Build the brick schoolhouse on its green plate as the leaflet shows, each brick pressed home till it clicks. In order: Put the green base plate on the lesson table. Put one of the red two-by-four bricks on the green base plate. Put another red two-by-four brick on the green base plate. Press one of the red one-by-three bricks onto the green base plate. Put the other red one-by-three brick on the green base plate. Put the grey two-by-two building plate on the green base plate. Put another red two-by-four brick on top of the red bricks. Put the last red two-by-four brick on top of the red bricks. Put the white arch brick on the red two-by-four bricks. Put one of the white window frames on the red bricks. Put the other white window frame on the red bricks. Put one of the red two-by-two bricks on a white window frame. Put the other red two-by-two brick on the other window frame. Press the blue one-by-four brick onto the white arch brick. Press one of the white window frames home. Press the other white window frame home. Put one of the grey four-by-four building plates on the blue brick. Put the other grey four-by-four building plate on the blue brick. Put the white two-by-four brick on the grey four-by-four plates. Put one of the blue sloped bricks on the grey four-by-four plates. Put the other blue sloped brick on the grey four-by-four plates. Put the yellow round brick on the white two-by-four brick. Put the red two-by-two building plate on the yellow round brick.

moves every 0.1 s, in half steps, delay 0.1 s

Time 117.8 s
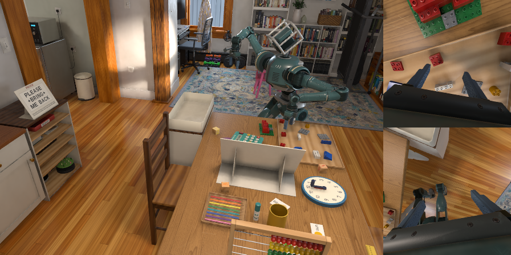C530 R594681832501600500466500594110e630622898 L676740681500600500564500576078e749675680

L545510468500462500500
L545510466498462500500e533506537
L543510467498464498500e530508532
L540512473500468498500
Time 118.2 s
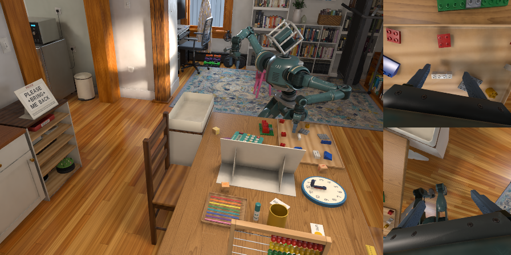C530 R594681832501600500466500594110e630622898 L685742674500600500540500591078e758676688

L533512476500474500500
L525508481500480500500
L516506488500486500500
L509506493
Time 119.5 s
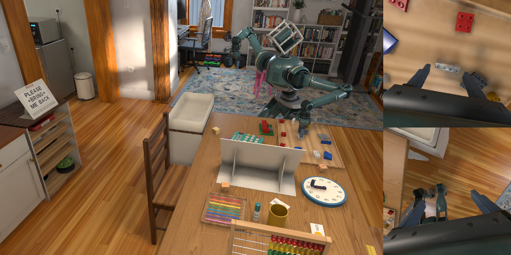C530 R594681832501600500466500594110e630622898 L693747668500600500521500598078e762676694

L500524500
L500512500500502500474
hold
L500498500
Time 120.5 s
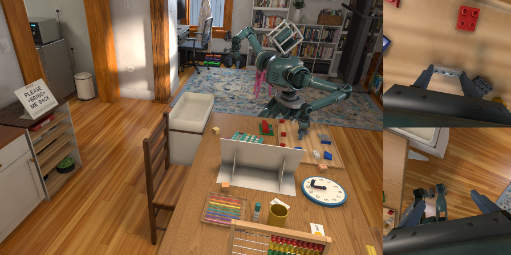C530 R594681832501600500466500594110e630622898 L693752668500600500522500598062e761677693

L498464500
L487450508500498500500e498502500
L471446518e489506489
L447456533500498500500e476504469
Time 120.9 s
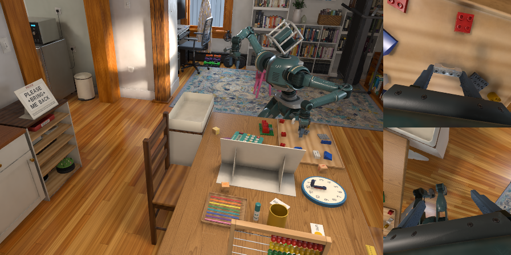C530 R594681832501600500466500594110e630622898 L692745669500600500521500598062e762676693

L427470545500498500500e453498445
L421484550500498500500e436496435
L419492550500496500500e426494432
L419498550e416496434
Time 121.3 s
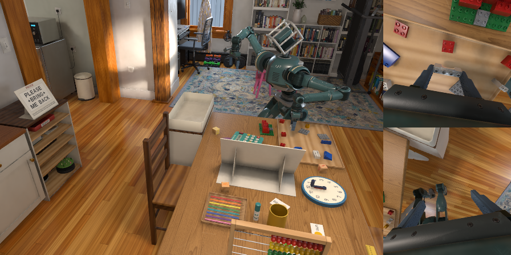C530 R594681832501600500466500594110e630622898 L678738678500600500520500598062e753676683

L419500550
L421502550500496502500
L423504550
L429502545502496500500
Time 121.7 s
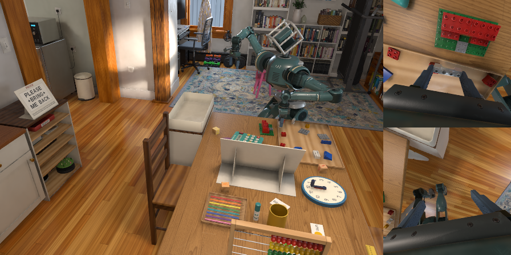C530 R594681832501600500466500594110e630622898 L660738688500600500517500598062e732674669

L440502538
L456502526
L469502518
L485504510
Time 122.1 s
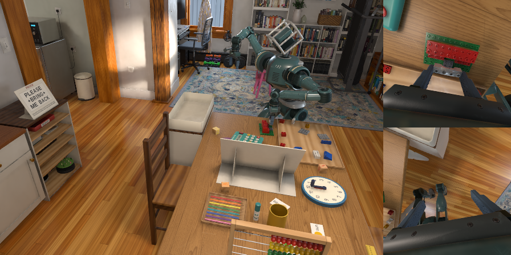C530 R594681832501600500466500594110e630622898 L647738697500600500516500599062e713672663

L496504503
L500504500
hold
hold
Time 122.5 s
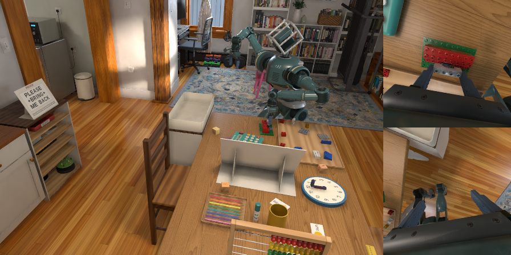C530 R594681832501600500466500594110e630622898 L645739698500600500516500599062e710671663

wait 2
L500508498500498500500
L500514498
L502518498
L500520498
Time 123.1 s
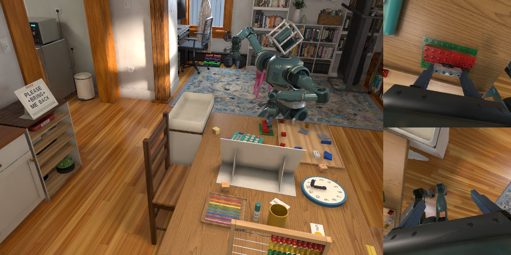C530 R594681832501600500466500594110e630622898 L645741698500600500515500599062e710672663

L498520500
L498518502
L498514502
L500510500
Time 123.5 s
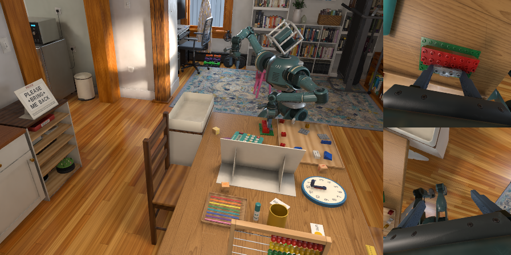C530 R594681832501600500466500594110e630622898 L645745698500600500515500599062e709672662

L500506500
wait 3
L500504500
hold
hold
L500516500
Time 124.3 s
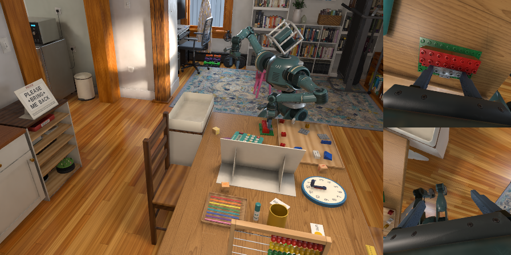C530 R594681833501600500466500594110e630622898 L645746698500600500515500599062e709673662

L500526500
L502524500
L502526500500500500500
hold
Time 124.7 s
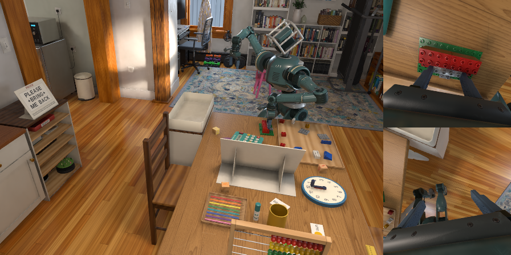C530 R594681833501600500466500594110e630621898 L645747698499600500515500599062e708673662

L502526500
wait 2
L502514498
L502502498502500498510
L502500498500500498508
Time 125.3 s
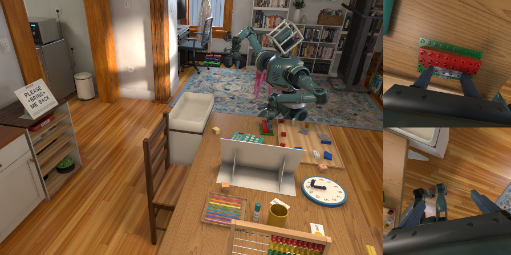C530 R594681833501600500466500594110e630622898 L645747698499600500515501599062e709673662

hold
hold
L500496500
L500480500
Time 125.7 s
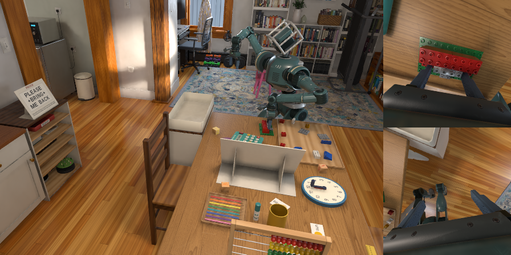C530 R594681833501600500466500594110e630622898 L645747698500600500515500599070e709673662

L500464498
L501464478500492500500
L502472452500484500475
L504482424500476500500
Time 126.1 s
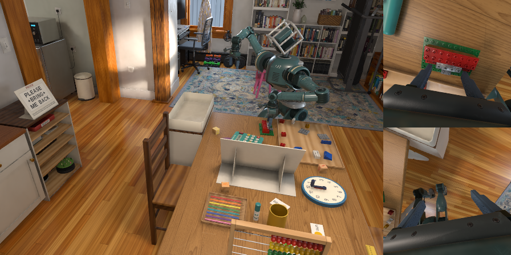C530 R594681833501600500466500594110e630622898 L645741696500600500513500599070e711672663

L506494408500472500500
L507500402500470500500
L507502400500470500500
L507502402500470498500
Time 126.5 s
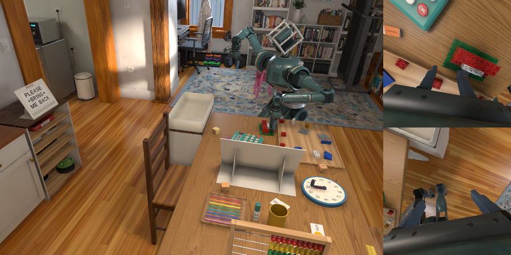C530 R594681832501600500466500594110e630622898 L646739677499600500492500600045e720672665

L508500398498468500500
L506500398498468500500
L507500402500470500500
L505500402498470500500
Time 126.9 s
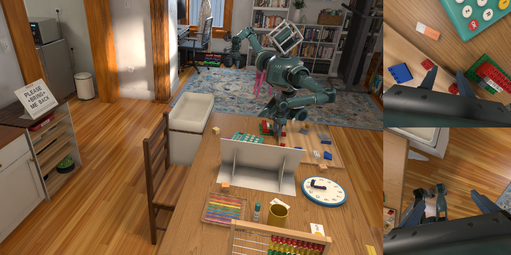C530 R594681832501600500466500594110e630622898 L648739655500600500469500595045e722672665

L505502402498470500500
L507502400498468500500
L507500400498468500500
Re500500500 L507500402498470500500e455492492
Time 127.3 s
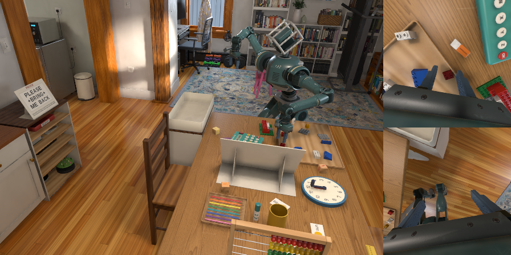C530 R594681832501600500466500594110e630622898 L649739634500600501448499585045e717672664

L505500402498470500500
L504498410498474500500
L506502424498478500500
L503502444498482500500
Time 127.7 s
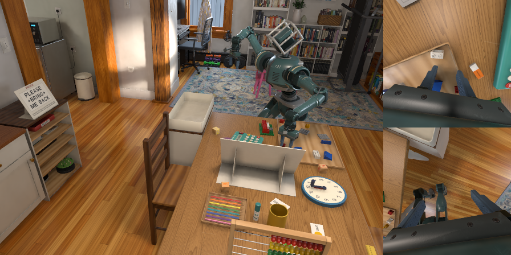C530 R594681832501600500466500594110e630622898 L651739613500600501431500572045e706671662

L501502462498488500500
L500504482
L501506494500498500500
hold
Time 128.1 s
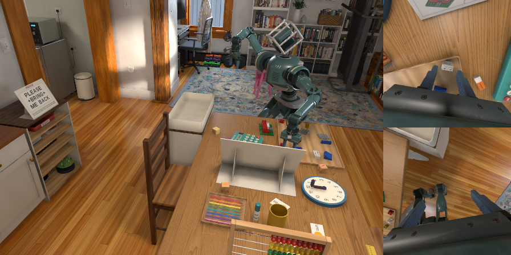C530 R594681832501600500466500594110e630622898 L651739604500600500424500565045e698672662

hold
hold
L500512500500496500500
L502526502500494500500
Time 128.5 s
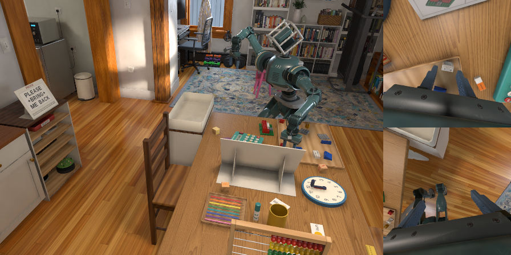C530 R594681832501600500466500594110e630622898 L652740604500600500424500565045e698672662

L502534502
L500536500498498500500
L500526500
L500512500500500500475
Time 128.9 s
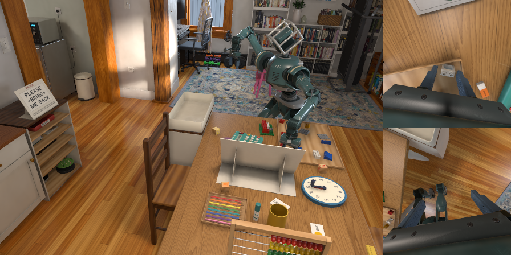C530 R594681832501600500466500594110e630622898 L652747604500600500422500562045e697674662

hold
hold
hold
L500480500500500500490
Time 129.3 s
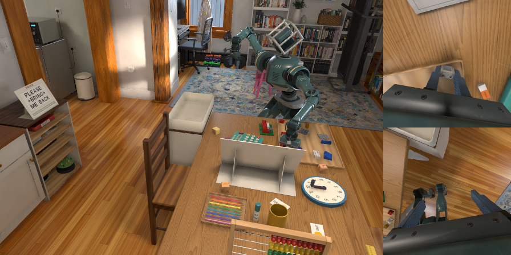C530 R594681832501600500466500594110e630622898 L652748604500600500422500563031e697675662

L499460506500502500490
L497448526500510500500
L495444550500518500500
L492456574500526500500
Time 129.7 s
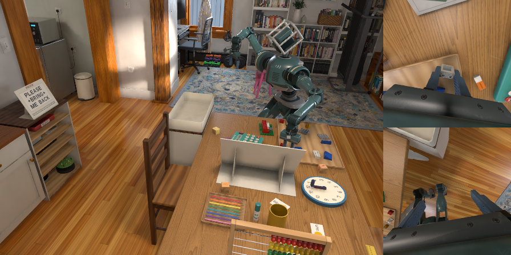C530 R594681832501600500466500594110e630622898 L651739608500600500425500566031e701672662

L490472591502532500500
L487484597502536500500
L489494599502536500500
L489500599502536500500
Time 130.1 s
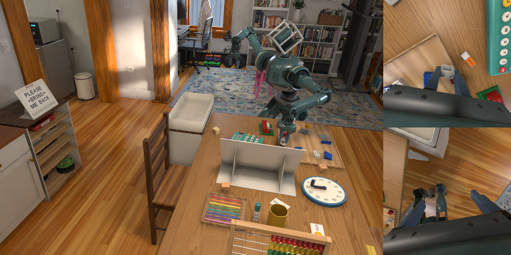C530 R594681832501600500466500594110e630622898 L649733628500600499444501583031e714671663

L489500599502536500500
L488500601502536498500
L489502599502536498500
L487502597502536500500
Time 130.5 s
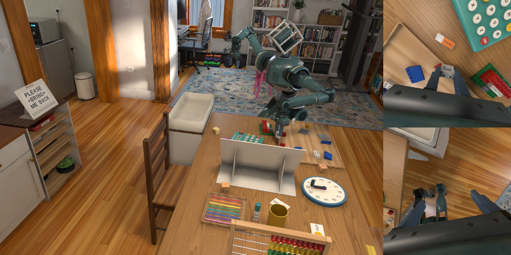C530 R594681832501600500466500594110e630622898 L647733649500600499467501595031e720672665

L489502599502536500500
L489502597502536500500
L489502595502536500500
L489502585502532500500
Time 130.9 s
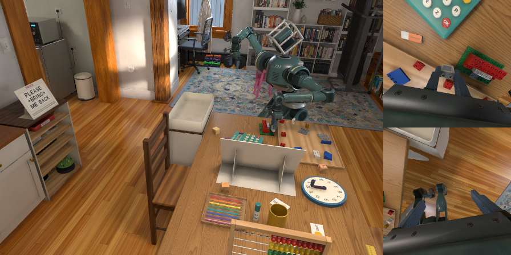C530 R594681832501600500466500594110e630622898 L644734670500600499494501600031e719672664

L490504573502526500500
Re500500500 L495504554500518500500e478492495
L497502536500514500500
L496500518
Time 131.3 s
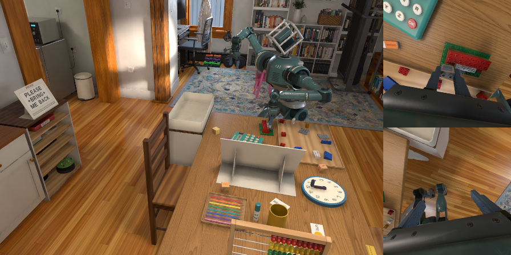C530 R594681832501600500466500594110e630622898 L642734685500600499512501599031e715671663

L499506506
hold
hold
hold
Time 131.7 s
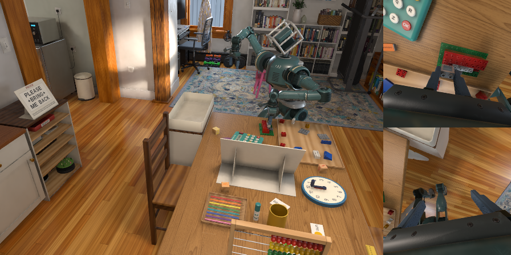C530 R594681832501600500466500594110e630622898 L642735686499600500514500599031e713671663

L500502498
hold
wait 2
L500506498
L500512498
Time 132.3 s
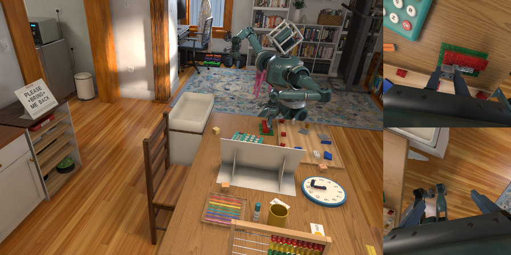C530 R594681832501600500466500594110e630622898 L642735686499600500514500599031e713671663

L500518498500502500500
L500522500
L498522502
L497518504
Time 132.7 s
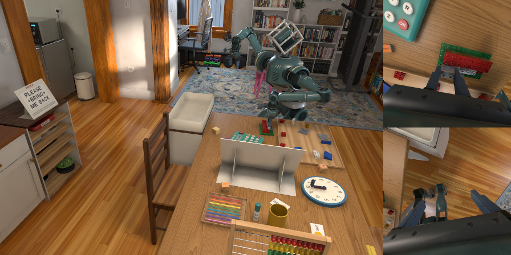C530 R594681832501600500466500594110e630622898 L642740686500600500515500599031e713671663

L497512504
L500510502
hold
hold
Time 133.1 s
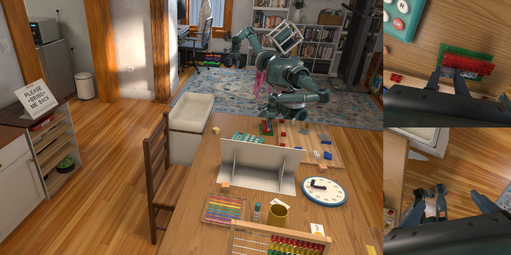C530 R594681832501600500466500594110e630622898 L642742686500600500515500599031e712672663

hold
L500502500
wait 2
L500516500
L500526500
L502524500
L502526500
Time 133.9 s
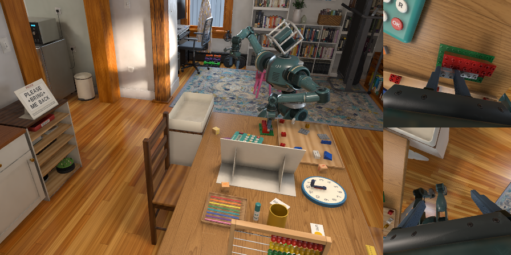C530 R594681833501600500466500594110e630621898 L642743686499600500515501599031e712672663

hold
hold
L502526500502500498500
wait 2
L502514500
L502502498502500498510
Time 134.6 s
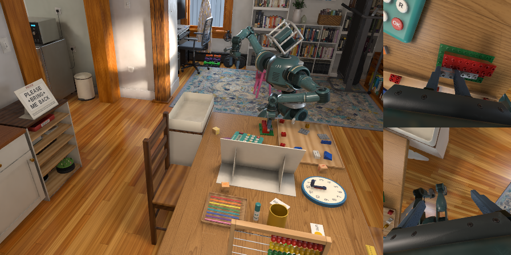C530 R594681833501600500466500594110e630622898 L642743686499600499515501599031e712672663

L502500500502500498508
L502500500500500500500
hold
L500496500
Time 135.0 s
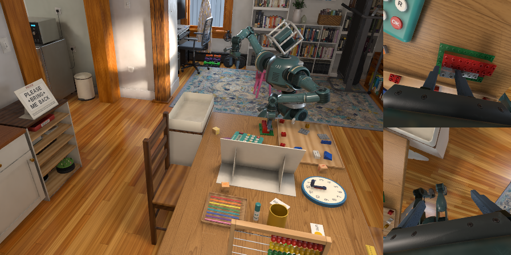C530 R594681833501600500466500594110e630622898 L642743686500600500515500599039e712672663

L498478500
L498458500
L500450500
L500454500
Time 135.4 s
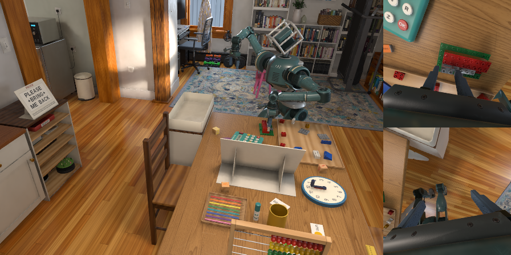C530 R594681832501600500466500594110e630622898 L642737686500600500515500599039e713672663

L500472500
hold
hold
hold
B497498500
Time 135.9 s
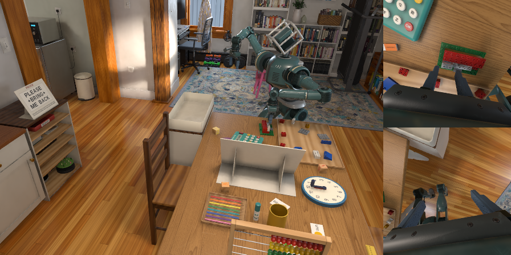C530 R594681832501600500466500594110e630622898 L642732686500600500515500599039e714671663

B488492500
B476485500
B465478500
B457472499
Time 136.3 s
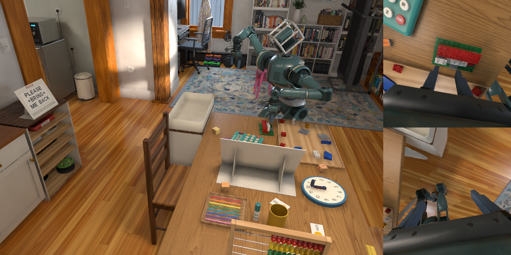C530 R599681839501600500466500594110e633622903 L647732693500600500515500599039e717671668

B452469499
B451469499
B454471500
B459474500
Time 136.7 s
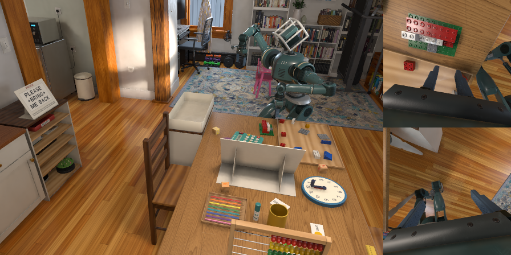C530 R614681859501600500466500594110e648622922 L662732713500600500515500599039e731671687

B467479500
B479486500
B492494500
hold
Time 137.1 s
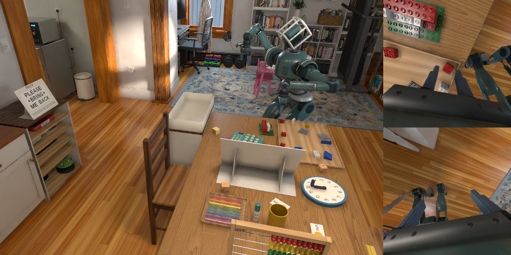C530 R624681871501600500466500594110e659622936 L671732725499600500515500599039e742671701

hold
hold
hold
hold
hold
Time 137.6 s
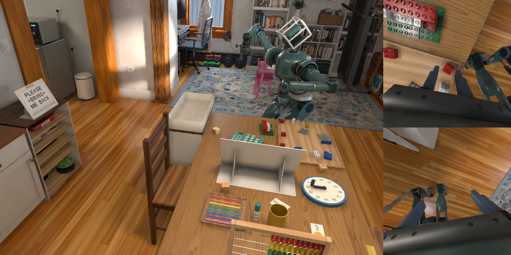C530 R623681870501600500466500594110e659622936 L670732724500600500515500599039e742671701

L514500500500506500507
L529500498500514500500
L545500498500520500500
L555500497500524500500
